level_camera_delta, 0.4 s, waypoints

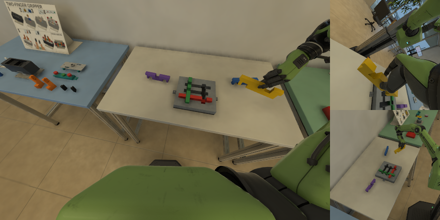R 422 352 342, -36 91 20, -61 -6 -79, 6, tips 15 31 124, 16 62 125, 6 44 66, -10 38 59. Base. Camera 1389, 0 86 51, 100 0 0

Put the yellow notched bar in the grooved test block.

R499499501500500500494t504531486i505469485m500500500r500500500 B500500626
